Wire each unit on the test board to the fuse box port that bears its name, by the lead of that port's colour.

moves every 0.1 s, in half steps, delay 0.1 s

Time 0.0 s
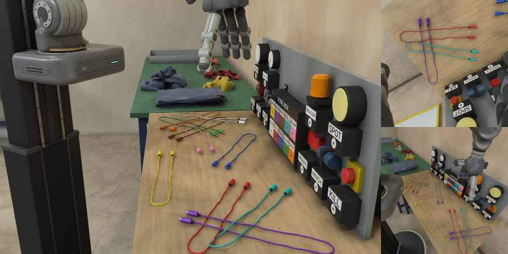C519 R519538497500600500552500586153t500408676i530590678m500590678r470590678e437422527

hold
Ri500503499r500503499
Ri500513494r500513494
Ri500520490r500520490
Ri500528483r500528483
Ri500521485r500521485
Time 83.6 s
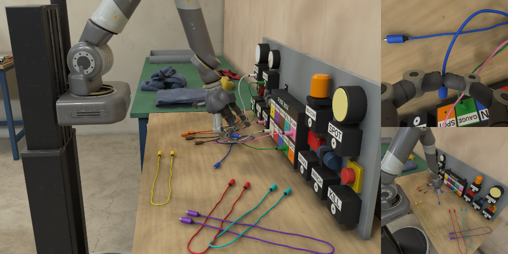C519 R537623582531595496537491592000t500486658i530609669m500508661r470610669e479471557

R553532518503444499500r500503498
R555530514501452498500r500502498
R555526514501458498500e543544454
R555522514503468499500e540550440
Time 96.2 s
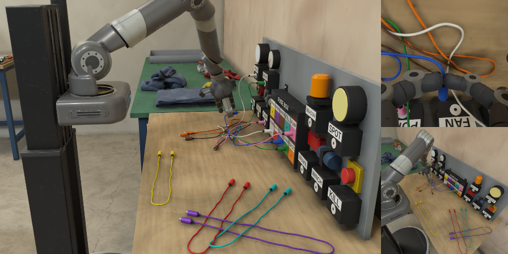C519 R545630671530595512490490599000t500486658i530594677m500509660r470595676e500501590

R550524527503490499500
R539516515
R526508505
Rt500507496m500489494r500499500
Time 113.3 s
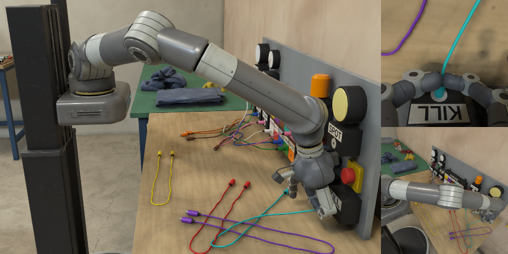C519 R580632470524596513484490598000t500485659i530595676m500507660r470595676e476525483

R497496501
R496498499
R496498499
R497498501t500510493i500502499m500485490r500502499
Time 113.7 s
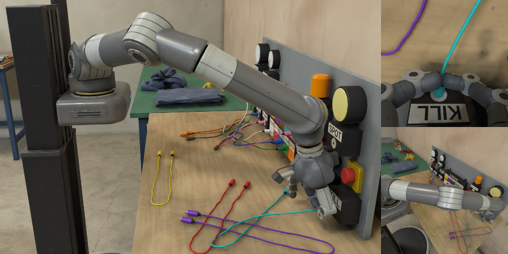C519 R580632470524596514484490598000t500485659i530595676m500507660r470595676e475526483

R496496500t500504496i500513493m500494495r500513493
R494494500t500497499i500524485m500507499r500517491
R492492499t500494500i500521486m500512500r500522486
R492484499t500494500i500515489m500513501r500518487
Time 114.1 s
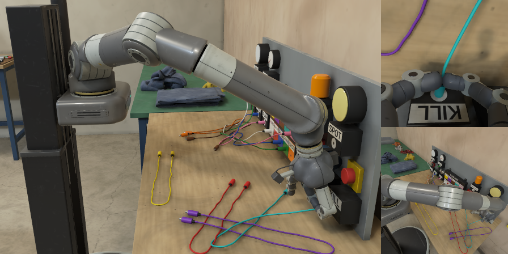C519 R580632470524596514484490598002t500484658i530612667m500509659r470608669e475525482

R491470501i500509493m500508501r500513490
R482458508500498500500m500502500r500507494
R464452523500492500500i500503497
R449454545499486497500
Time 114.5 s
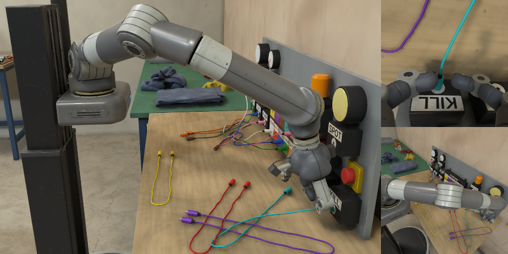C519 R576625471525596514483491598017t500479658i530623658m500519660r470624658e469517482

R440466569499480497500i500501499
R433478586499474497500
R430490589500472496500t500501500
R449500590500472496500e464472499
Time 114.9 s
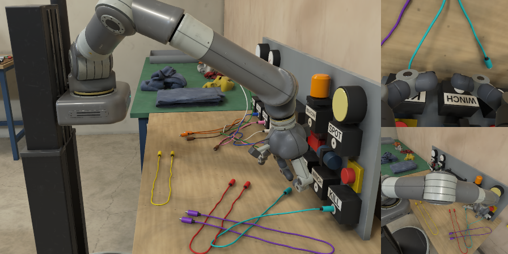C519 R563618487525596516467493594017t500479658i530625657m500519660r470624657e457503482

R494508590500474496500
R534516586499476497500
R547524569501480498500
R540526547501488498500
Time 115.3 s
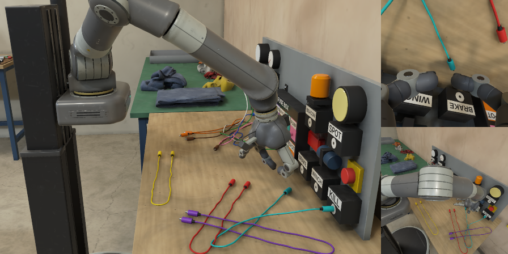C519 R562620504525595519451496587016t500479658i530625657m500519660r470624657e460503484

R529526526501494498500
R518520513
hold
R502500501
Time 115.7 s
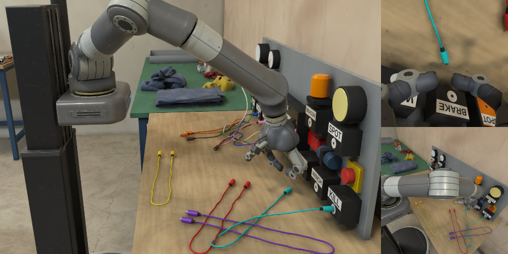C519 R568625511524595521446496584016t500480658i530624657m500519660r470624657e468508485

hold
hold
hold
R500518500500502500500
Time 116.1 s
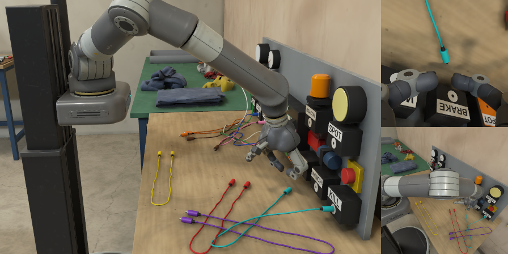C519 R569625511525595521446496584016t500480658i530624657m500519660r470624657e468508485

R500538500500504500500
R502554501500506500500
R502560501501506498500
R499556502
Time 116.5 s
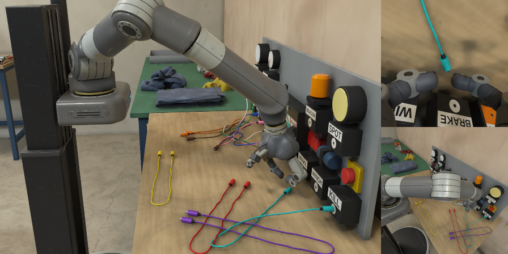C519 R569634511525595520449495586016t500480658i530624657m500519660r470624657e471514485

R500546500
R498532499
R500520500500500500500
R500510500
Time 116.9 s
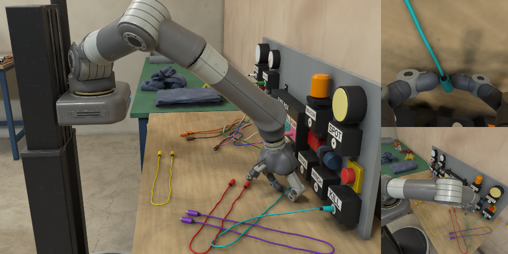C519 R569643512526594520449496586016t500480658i530624657m500519660r470624657e473518484

hold
Rt500499501
Rt500498501i500498502
Rt500502501i500500501m500496500
Rt500503501m500495500
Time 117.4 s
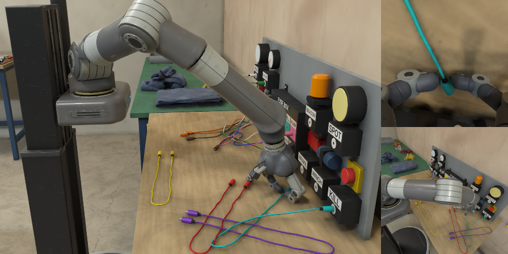C519 R569643511526594520449496586015t500480657i530624657m500518660r470624657e474518484

Rm500495500
Rt500503501m500495500
Rt500503501m500495500
Rt500499501m500499500
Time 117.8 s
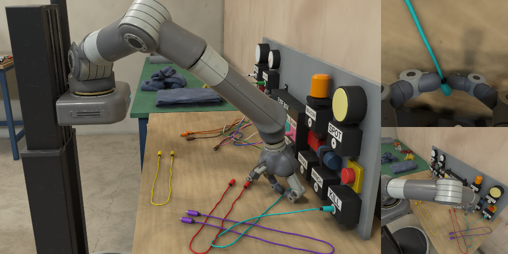C519 R569643511526594520449496586006t500484657i530625657m500512660r470624657e474518484

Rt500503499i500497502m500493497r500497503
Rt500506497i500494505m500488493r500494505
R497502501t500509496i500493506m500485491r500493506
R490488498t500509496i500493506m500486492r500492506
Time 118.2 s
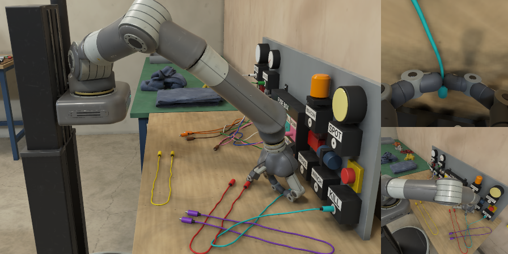C519 R569644511526594520449495586000t500485656i530624658m500508659r470621660e474518484

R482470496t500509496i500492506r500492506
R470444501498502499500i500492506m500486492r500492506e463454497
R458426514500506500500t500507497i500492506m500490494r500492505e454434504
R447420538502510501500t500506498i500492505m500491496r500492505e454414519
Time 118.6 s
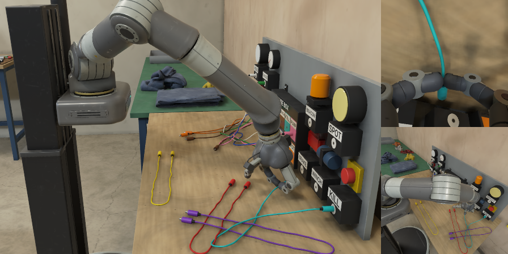C519 R564635512526594520450496587000t500486657i530614665m500508659r470611667e469513484

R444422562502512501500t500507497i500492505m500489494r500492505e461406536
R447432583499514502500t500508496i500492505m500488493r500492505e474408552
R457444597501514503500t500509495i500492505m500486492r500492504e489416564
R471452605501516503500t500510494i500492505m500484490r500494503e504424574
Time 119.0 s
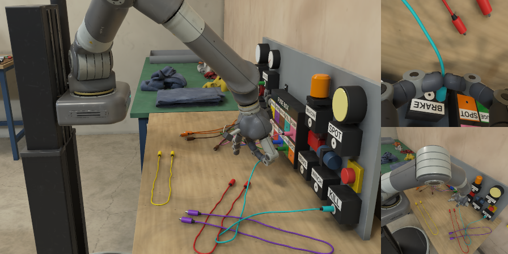C519 R551617529528594517461495592000t500487658i530603672m500508660r470600674e460488495

R485456608501516503500i500494503r500496502
R494462613502516501500r500496502
R500472613502516501500r500497501
R517494603501514503500i500498501e545482573
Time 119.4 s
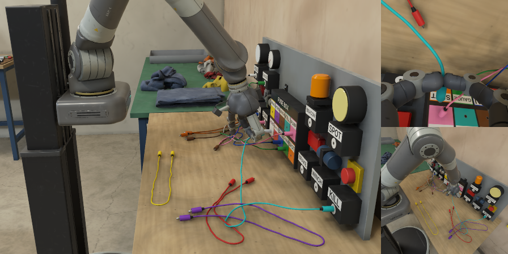C519 R549609553530594514473495596000t500487658i530597675m500508660r470595676e465475515

R534516590501512503500i500497501e563506560
R546526571502508501500e565518548
R547524556500506500500e559524537
R540520534
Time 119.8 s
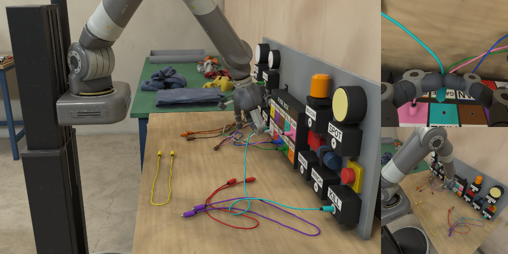C519 R558614570529595512480494598000t500487658i530594677m500508660r470594676e478478526

R535516515
R520508503501500498500m500485491
R506502502t500507496i500499500m500490494r500499500
Rt500505497m500493496
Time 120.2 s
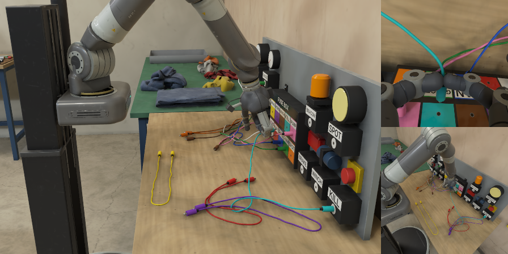C519 R563616572530595512480494598000t500487658i530594677m500508660r470594676e482481527

hold
R501500498i500501500r500501500
R506500500
R514498503499500502500
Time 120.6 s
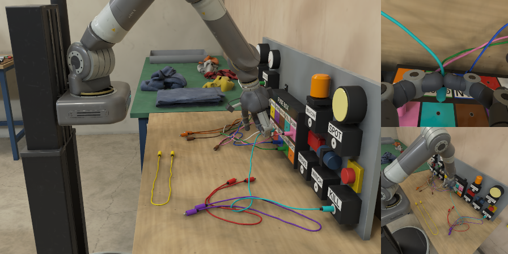C519 R563616572530595512480494598000t500486658i530594676m500508660r470594676e483481527

R522498504
R530500505499502502500
R530500505
R527498502499500502500
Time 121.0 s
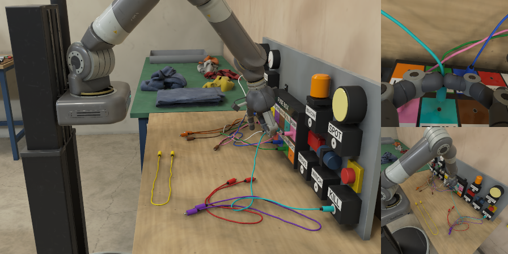C519 R569616573528595511481494598000t500486658i530594677m500508660r470594676e486484527

R521498501
R519498501
R514496503
R511492504
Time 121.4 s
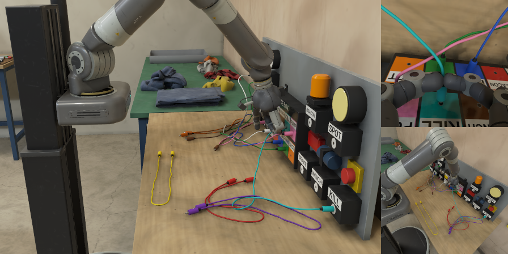C519 R573616573528595511481494598000t500486658i530594677m500508660r470594676e488486527

R509488504t500503499i500505497m500495498r500505498
R509486504t500503498i500510495r500510495
R513486505t500504498i500511494m500494497r500511494
R518486504t500505497i500508496m500493496r500508495
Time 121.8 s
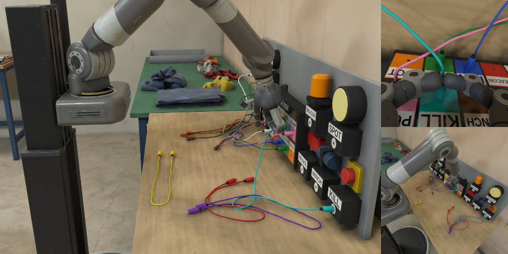C519 R573614574527596511482494598000t500486659i530603672m500508660r470603672e488486527

R522488504t500506497i500505497m500492496r500505497
R524492505t500506496m500491495
R526496504t500507496
R531496503i500500501m500490495r500499501
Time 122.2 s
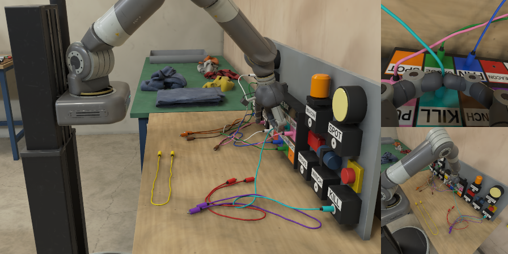C519 R574613574527596511482494598000t500486658i530607670m500509660r470607670e489487527

R533496504t500508496i500498501m500489494r500498501
hold
R526494504t500508495i500497501m500487493r500497502
R516496504t500509495i500497502r500497502
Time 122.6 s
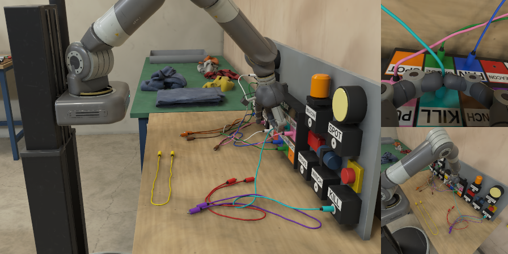C519 R575613574526596511483494598000t500486658i530605671m500509660r470605671e489487527

R507496503i500496502m500486492r500496502
R501496503t500510494i500496502r500496502
R499496502i500496502m500485491r500496502
Rt500511493i500496502m500484490r500496502
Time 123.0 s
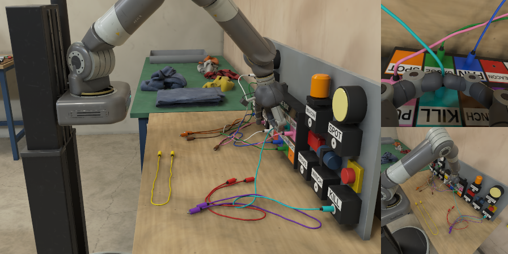C519 R574612574528595511482494598000t500486659i530600674m500508660r470600674e488486527

hold
Ri500496502r500496502
Rm500484490
R499498502t500509494i500503498m500488492r500503498
R497496501t500501497i500517491m500499497r500516491
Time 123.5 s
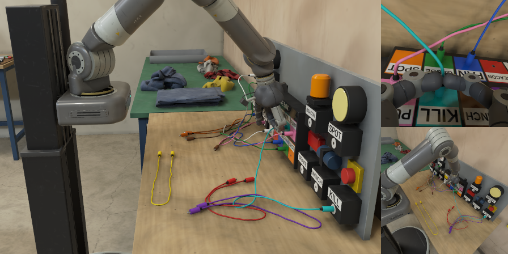C519 R574612574528595511481494598000t500486659i530596675m500508660r470596676e488486527

R496494500t500495499i500521487m500509499r500523486
R496490500t500493499m500511500r500517489
R492478499i500514489m500511502r500514489
R488466498m500505501
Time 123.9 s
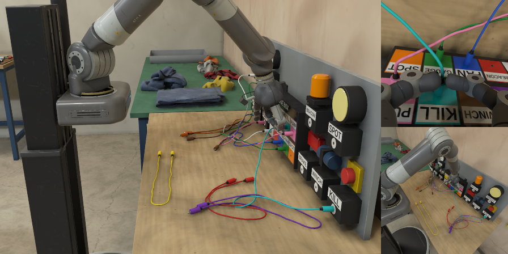C519 R574611574528595511481494598009t500482658i530615665m500514659r470616664e487485527

R470464484500496500500t500499500
R450470464500492500500e447472465
R436490437501488498500
R431512416501484498500
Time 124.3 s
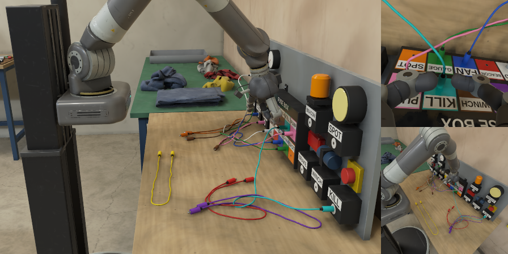C519 R566604569528595512477495597017t500479658i530624657m500519660r470624657e475478521

R433530406500482500500
R438542404500480500500
R443552408501482498500
R449556414501484498500
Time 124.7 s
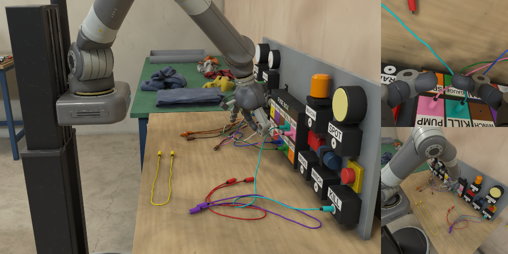C519 R551611548528595516463495593017t500479658i530624657m500519660r470624657e463480506

R458554429500486500500
R470552444500488500500
R480546463
R489536479500498500500
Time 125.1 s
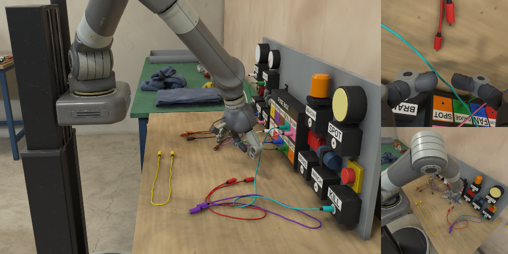C519 R543623534527594519454495589017t500479658i530624657m500519660r470624657e460488495

R497520492
hold
R500500500
hold
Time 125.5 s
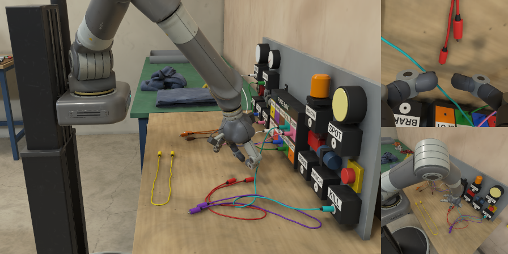C519 R542626532527594520454495588017t500479658i530624657m500519660r470624657e460489494

hold
R497512501498498499500
R496530505
R497546507500496500500
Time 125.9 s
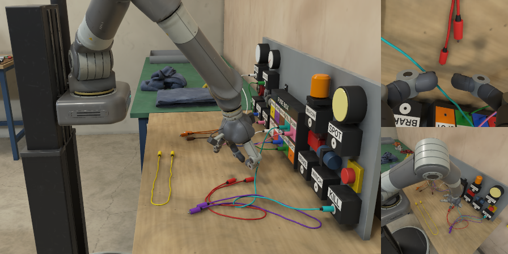C519 R542627532527594519453496588017t500479658i530624657m500519660r470624657e461489495

R498556506
R497554501
R498544499e532520506
R500532500e524516505
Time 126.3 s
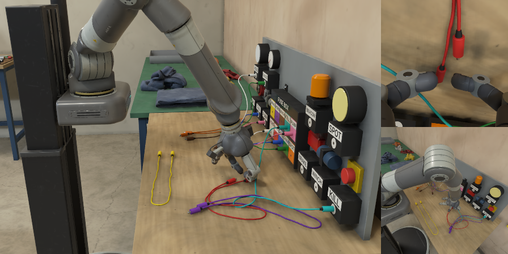C519 R541640533526594520452495587017t500479658i530624657m500519660r470624657e470495496

R500522500e517508506
Re509504505
R497504501
hold
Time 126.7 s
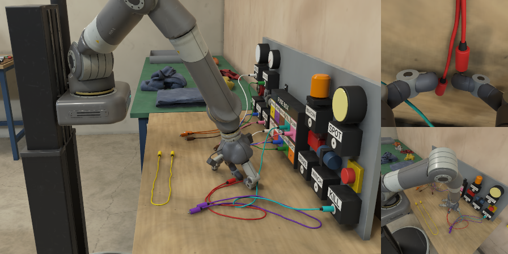C519 R542643533527594520452496587017t500479657i530625657m500519660r470624657e472496496

hold
Rt500504501m500495500
hold
Rt500504501m500495500
Rt500503501m500495500
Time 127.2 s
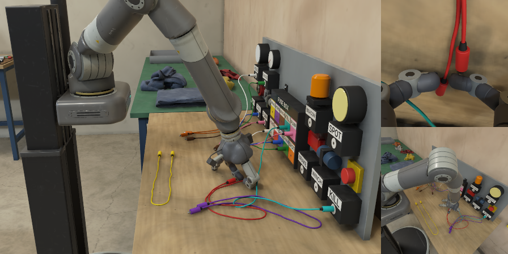C519 R541643533527594519452496587009t500483657i530625657m500514660r470624657e472496496

Rt500503501m500495500
Rt500499500m500498499
Rt500503498i500496504m500493496r500496503
Rt500507496i500493506m500487492r500493506
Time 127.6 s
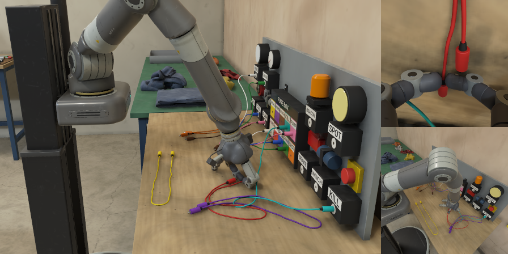C519 R541644533527594519452496587003t500484657i530625657m500510659r470623658e473496496

R497498501t500509496m500486492r500492506
R492484499i500493506m500487493r500492506
R483464500t500509496i500492506r500492506
R475440510498502499500t500508496i500492506r500492505
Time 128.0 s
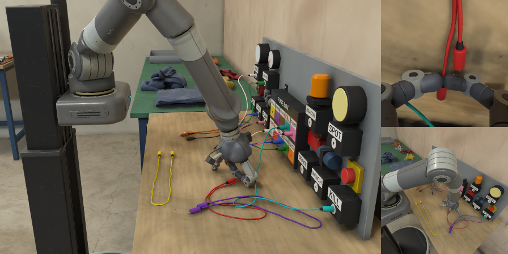C519 R540641533526594520452495587000t500486657i530619662m500508658r470615664e471496495

R472426530498506499500t500506498i500492506m500492496r500492505
R475426561500510500500i500492505m500491496r500492505
R482436587502512501500t500507497i500492505m500489494r500492504
R493448602501514503500t500508496i500492505m500487493r500492504
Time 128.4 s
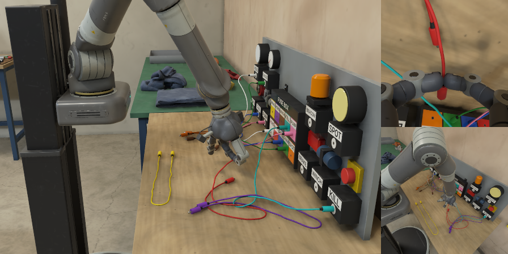C519 R534624545528594518458496591000t500486657i530607670m500508659r470604671e464478509

R502462608499514502500t500509495i500492505m500485491r500493504e523454598
R510476609500512500500t500510495i500493504e529474582
R515494606502512501500i500496502m500485491r500495503e539496562
R521514598502512501500e554516544
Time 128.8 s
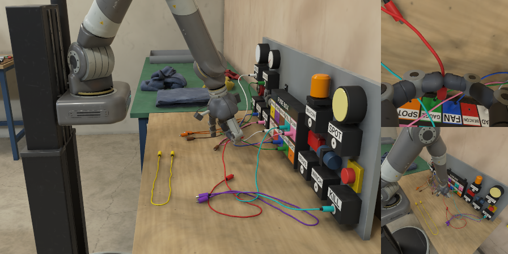C519 R536619569529595515467495594000t500487658i530599675m500508660r470597675e470471528

R526530591502510501500t500510494i500499500m500484490e567532532
R534538590502510501500e574542536
R542542593502512501500i500498501e576550548
R550542587500512500500i500497501e573554549
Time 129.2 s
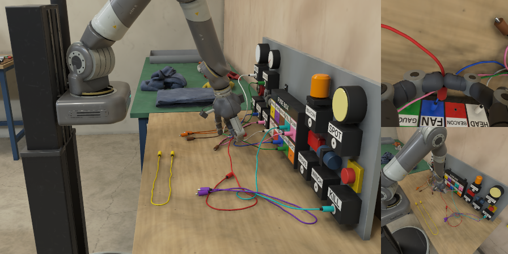C519 R543627589529595513475494597000t500487658i530598675m500508660r470595676e486480537

R558538578500510500500e567556542
R562532557501506498500e554552531
R559526537501504498500
R548516520
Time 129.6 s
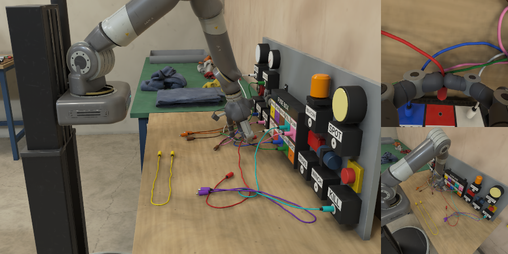C519 R556634603530595511481495598000t500487658i530595676m500508660r470595676e499492544

R537510510t500509495i500499500m500485491
R521506501
Rt500510494m500484490
R503498499
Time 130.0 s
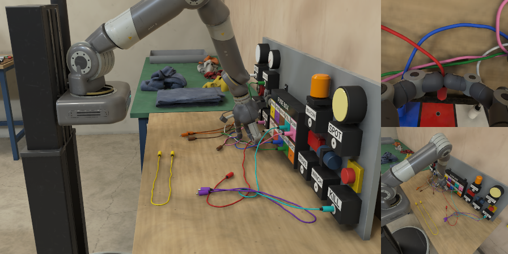C519 R561636604530595511481494598000t500487658i530595676m500508660r470595676e501495545

hold
R502500501
hold
R504500501
R510498502500502500500
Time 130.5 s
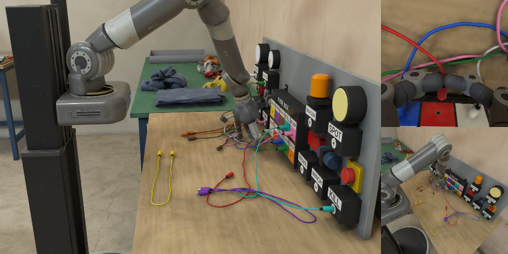C519 R561636604530595511481494598000t500487658i530594676m500508660r470595676e501495545

R518496503499504502500
R526496504500504504500
R528496504501504503500
R527498502500504500500
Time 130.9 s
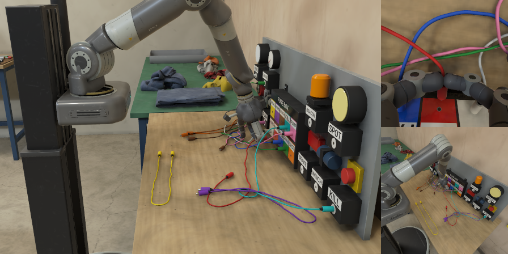C519 R565635604529595511483494598000t500487658i530594676m500508660r470595676e502497544

R525498503t500508496m500488493r500499500
R520498503t500505498i500499501m500492496
R518496503499500502500
R518490504499500504500t500505497
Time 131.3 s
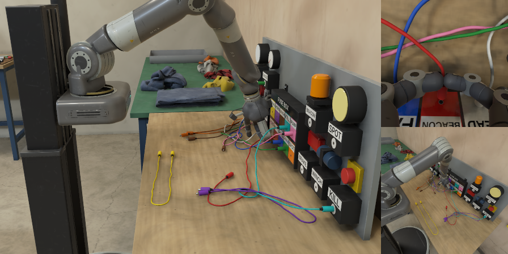C519 R570635605528595510484494599000t500487658i530594676m500508660r470593677e504501544

R521484506500500504500t500506496i500501500m500490494r500501500
R528486506t500507496m500489494
R530492505500498500500t500508495m500487492
R528496504500498500500t500509494m500486491
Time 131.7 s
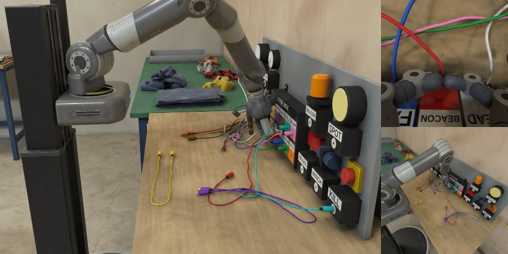C519 R573633606525596510485494599000t500486658i530595676m500508660r470595676e505502544

R529496502t500510494m500484491
R531496503t500511494m500484490
R526494504
R518494503
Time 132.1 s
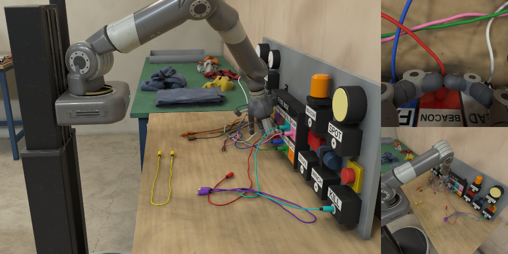C519 R573633606524597510485494599000t500486658i530595676m500508660r470595676e505503543

R507496503
R499496502
R497496501
R497498501
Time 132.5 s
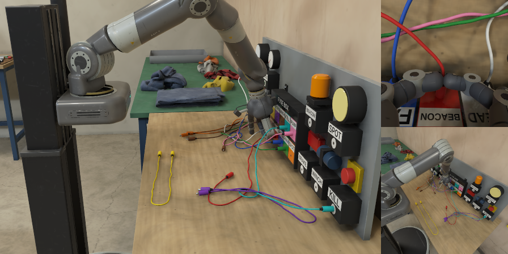C519 R573633606525596510485494599000t500487659i530595676m500508660r470595676e505502543

hold
hold
R496498500t500510494i500502499m500485491r500502499
Rt500504496i500513493m500494495r500513493
R494494500t500496499i500519489m500506499r500524485
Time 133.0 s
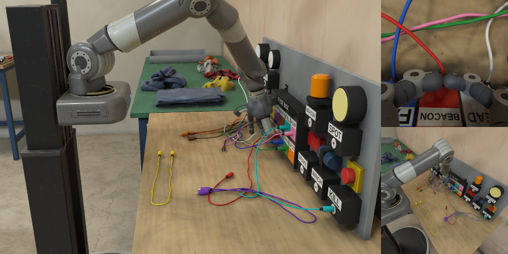C519 R572633606525596510484494599000t500487659i530596676m500508660r470596676e505501543

R494488500t500493500i500525483m500511500r500522486e496494494
R490474498t500492500i500516489m500512501r500515489e488486491
R486460497t500495500i500511491m500507501r500509493e481474493
R474444496i500505496m500502500r500506495e470456489
